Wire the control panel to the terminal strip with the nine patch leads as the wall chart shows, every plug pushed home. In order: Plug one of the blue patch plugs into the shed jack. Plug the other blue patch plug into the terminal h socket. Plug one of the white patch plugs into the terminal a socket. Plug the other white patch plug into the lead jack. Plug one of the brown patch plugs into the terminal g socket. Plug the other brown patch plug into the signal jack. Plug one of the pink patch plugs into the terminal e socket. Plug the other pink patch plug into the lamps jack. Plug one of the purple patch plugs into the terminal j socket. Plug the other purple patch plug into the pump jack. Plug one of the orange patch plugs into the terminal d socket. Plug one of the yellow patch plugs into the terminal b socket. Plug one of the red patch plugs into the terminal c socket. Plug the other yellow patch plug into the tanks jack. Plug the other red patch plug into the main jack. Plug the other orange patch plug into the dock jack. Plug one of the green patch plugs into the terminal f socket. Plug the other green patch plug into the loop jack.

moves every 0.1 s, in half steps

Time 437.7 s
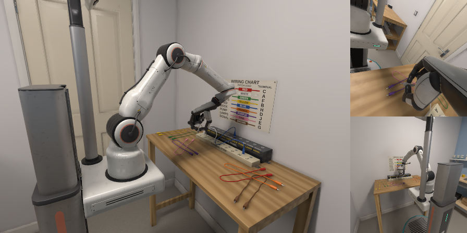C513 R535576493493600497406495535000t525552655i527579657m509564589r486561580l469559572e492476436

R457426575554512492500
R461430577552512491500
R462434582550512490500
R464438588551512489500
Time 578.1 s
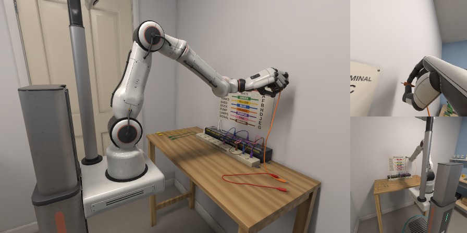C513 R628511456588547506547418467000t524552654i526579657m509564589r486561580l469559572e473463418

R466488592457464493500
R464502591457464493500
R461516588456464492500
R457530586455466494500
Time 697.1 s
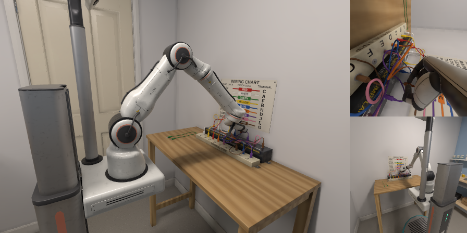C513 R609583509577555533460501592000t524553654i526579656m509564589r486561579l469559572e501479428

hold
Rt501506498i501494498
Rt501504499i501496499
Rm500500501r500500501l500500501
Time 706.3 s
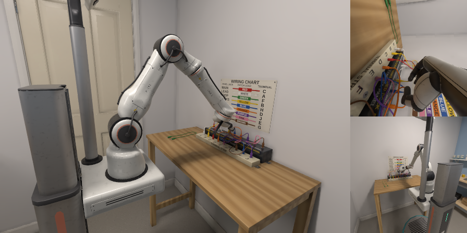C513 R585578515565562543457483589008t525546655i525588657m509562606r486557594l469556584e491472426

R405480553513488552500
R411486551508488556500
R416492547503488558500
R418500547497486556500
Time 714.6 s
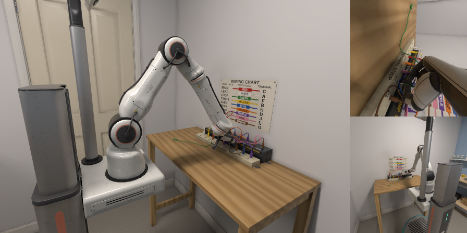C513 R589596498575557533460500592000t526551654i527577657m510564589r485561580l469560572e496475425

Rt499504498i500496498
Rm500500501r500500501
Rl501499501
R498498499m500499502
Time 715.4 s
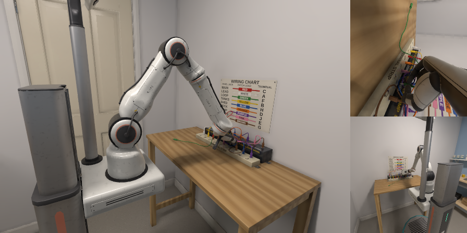C513 R589596498575557533460500592000t525550654i526577656m510563591r486560581l469559573e496475425

hold
hold
R500506500
R499514502500502500500
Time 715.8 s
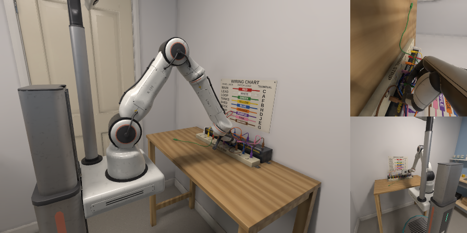C513 R589597498575557533460500592000t525550654i526577656m510563591r486560581l469559573e497475425

R497514501
R498510499
R498508499t500506498i501495498m500501499
R498508499t500507498i501494498r500501499
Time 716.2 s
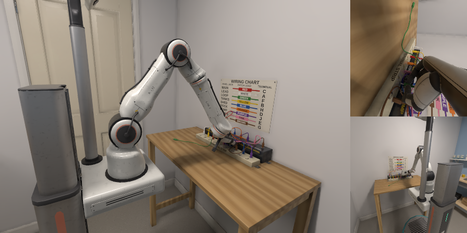C513 R589599498576557533460500592000t525550655i526577657m510564591r486560581l469559573e498476426

R498508499t500505498i501496498
R498508499i501495498
Rt500506498
hold
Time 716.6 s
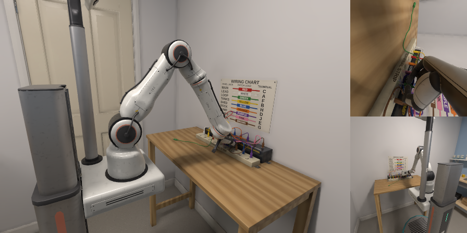C513 R589600499576557533460500592000t525550655i526577657m510564590r486561580l469559573e499477426

Rt500507497i501494497m500500499l500501499
Rt500508496i501493496
Rt500509496i501492496
Rt501512495i502489494
R498502496504500500500t502515493i503486492
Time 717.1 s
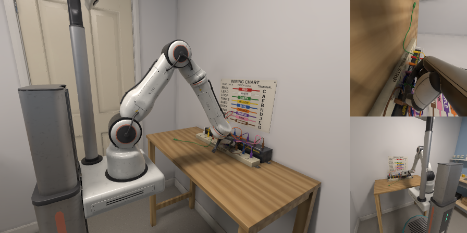C513 R589600499576557533460499592000t525551655i526577657m510564589r486561580l469560572e499477426

R498504496506500501500
R499508495503500502500
R500510496503500502500r500500499
R501510498
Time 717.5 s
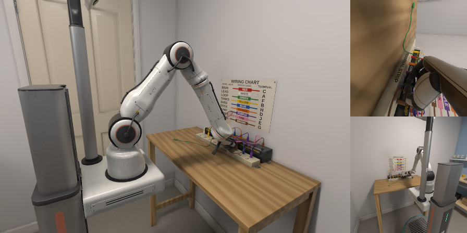C513 R589602498575556535460496592000t524551655i527577658m510564589r486561580l469560572e501478426

R501508498
R498508496
R496508495
R498508496
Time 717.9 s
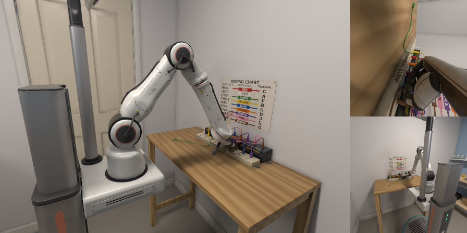C513 R588602498575556535460496592000t524551655i527577658m510564589r486561579l469560572e501478426

R499508497
hold
R499506497
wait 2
R498504499496500495500t503517492i503483490
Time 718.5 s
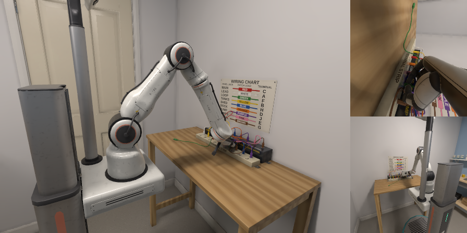C513 R588602498575556535460496592000t523551655i527577658m510564589r486561579l469560572e501479426

R500500500493500491500t503520490i503480488
Rt503515492i503486491m499500503r500499502l501499502
R500498500t502506497i501498496m499499506r500497509l501497507
Rt501499499i499506498m500496511r500498508l502496509
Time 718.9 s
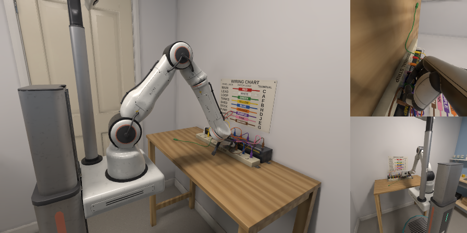C513 R588602498577554534460500592000t524551655i526577657m509563592r486559583l469558575e500478427

Rt501498500i499507500m500499512r500498510l501498509
Rt500497500i499507500m500500508r500499507
Ri499507501m500502505r500499504l500500503
Ri499507502r500500502
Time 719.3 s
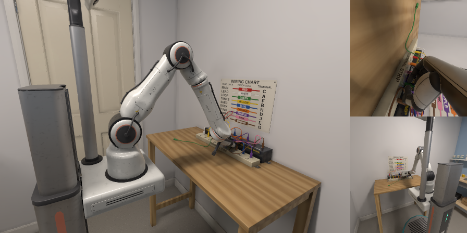C513 R589602498577554534460500592001t524549654i526581655m509562604r486557593l470556584e501478426

Rt501498501i499507503
R501494503
R502488504
R505472503i498507503
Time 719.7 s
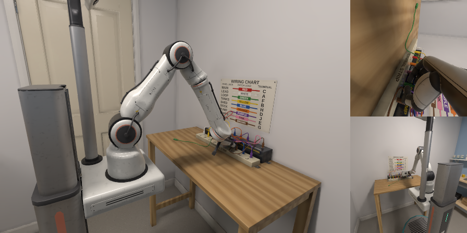C513 R589602498577555534460500592004t525548655i526583656m509562605r486557594l470555585e500478426

R508460502t499500500
R504470500t499501500
Ri499501501
R500496500t500503499i501497498r500500499
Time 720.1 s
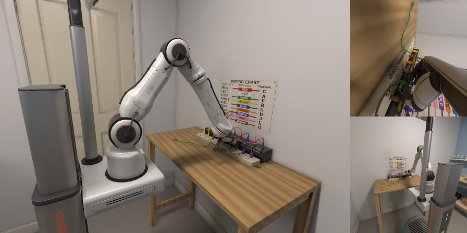C513 R590597498577554534460500592006t524548655i524589658m509562605r486557594l470555585e497476425

Rt501507497i502492496m500499497r500500497l500500497
Rt502513494i503486493m500499495r500500496l501500496
Rt502518491i503482490r500500496l501501496
Rt502516492i503484492m500500495r500500496l501501496
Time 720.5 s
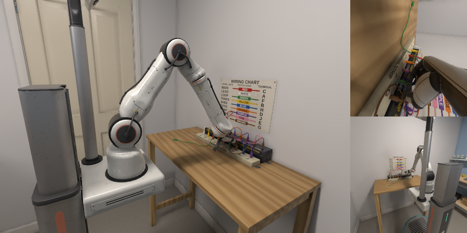C513 R590596498577554533460500592000t526557651i527578653m509561601r486557590l470556581e497476425

Rt502515493m500500495r500500496
R498500499t501516492i502485492r500501496l501501497
R497504498t501517491i500483491m500500496r500501496l500501497
R497508498t502518491m500500496r499501496l500501497
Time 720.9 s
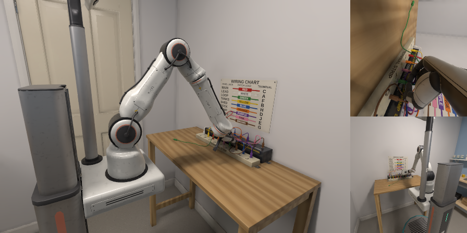C513 R590596498577554534460500592000t525558652i527578654m509562595r486558585l470557576e497476425

R497512498i503483491m500500496r499501496l500501497
R496518495t502518490i501482489m500501496l500501497
R492522493
R493522496t505519490i504482490m500502498r500502498l500501499
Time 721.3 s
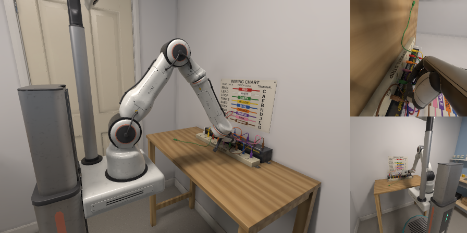C513 R590597498577554534460500592000t523558653i526578655m509563590r486558581l469559573e498476425

R497522498
R500516500
R502518501
R500518500
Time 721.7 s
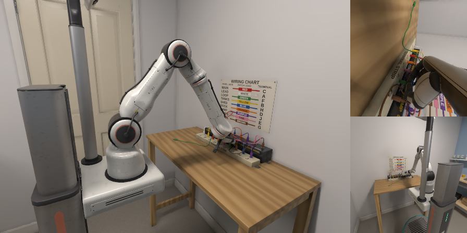C513 R590598498577554534460500592000t522558653i526578655m509564589r486560580l469559572e499477426

R497518498
hold
hold
R498508499r499501499
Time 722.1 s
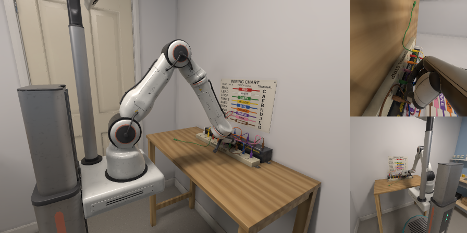C513 R590598498577554534460500592000t522559653i526578655m509564589r486560580l469559572e499477426

R499500497500500500500t505514493i503486493m500499503r500500502l501499502
R499500497501500498500t503501498i501498498m500496506r500498506l502496504
Rt502491501i499506501m500498512r500497512l501497510
R498502499t501490502i498508502m500500509r500498509l500498506
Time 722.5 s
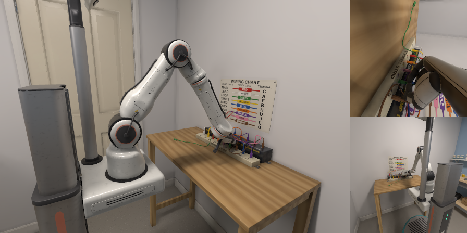C513 R590598498577554534460499592000t524556653i527579655m509560596r486558586l470556578e499477426

Rt501490502i498508502m499501509r500499506l500499503
Rm499500503r500500503l500500503
Rt500496501m500501504
Rm500501503
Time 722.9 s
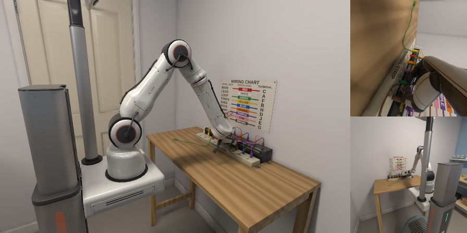C513 R590598498577554534460500592004t525548654i525586656m509561604r486557593l469555583e499477426

Ri499501501m500501503r500500501l501500501
R497498498t500499501
R491496495
R485494491
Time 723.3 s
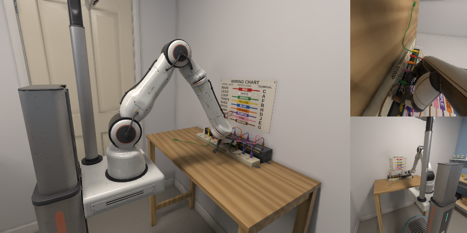C513 R589598498577554534460500592006t525547655i525587657m509562606r486557594l470555584e498476425

R479490488t499498500i499502500
R473482486t500499499i500501499m500500499
R467476489501500503500t500500499i500500499
R450476502503502511500
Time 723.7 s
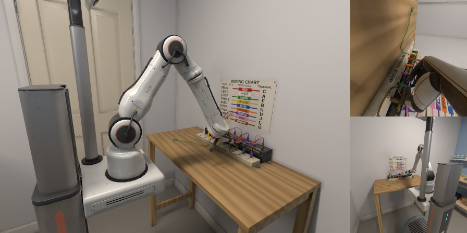C513 R584595495577554534460499592008t524546655i525588657m509562606r486557594l470555584e493473423

R433480518507502520500
R425486532510506534500
R423492542513510548500
R428496546513514552500
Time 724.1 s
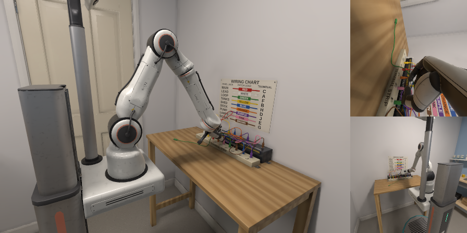C513 R568593502564569535467484593007t524546654i525588657m509562606r486557594l470555584e485468424

R439500540513514552500
R443500536510516553500
R446500535510518553500
R447500534509518552500
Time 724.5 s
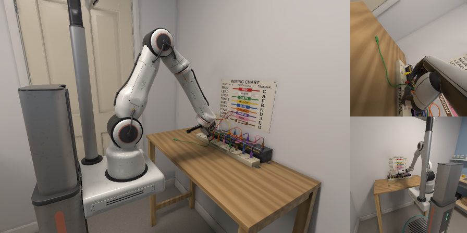C513 R554594510538586534490468594007t524546654i525588657m509562606r486557594l470555584e481467425

R448502532507518551500
R452502529505520550500
R449502530506522552500
R448502532504522551500
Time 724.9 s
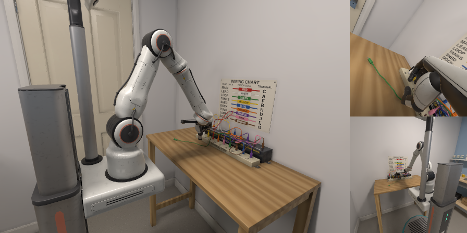C513 R541595518508594534518465592007t524546654i525588657m509562606r486557594l470555584e481468428

R447502534502522550500
R444504534501522549500
R441506537498522550500
R430510542495520551500
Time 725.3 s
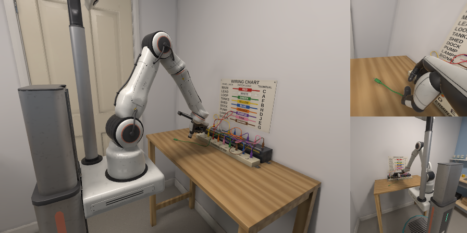C513 R528597526477591535544478587007t524546654i525588657m509562606r486557594l470555584e480469432

R426516546494520548500
R433528541493514538500
R445538533492508528500
R464540521496504514500
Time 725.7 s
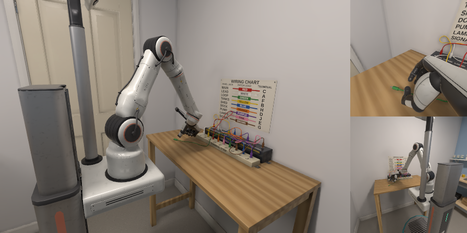C513 R512603535455583533557499582007t524546654i525588657m509562606r486557594l470555584e481472439

R480536509
R492522502
hold
hold
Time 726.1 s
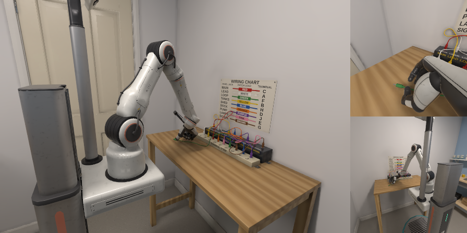C513 R509608537454582533558500582007t524546654i525588657m509562606r486557594l470555584e483474443

R499496497500500500500
hold
hold
R485504510502500501500
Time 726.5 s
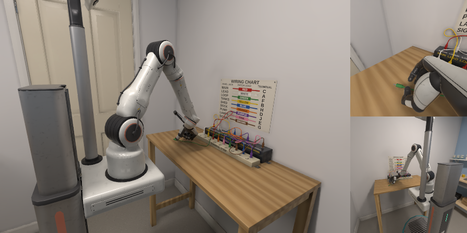C513 R509608537454582533558500582007t524546654i525588657m509562606r486557594l470555584e483474443

R470510519
R464516521
R472516516500500500500
R483520509
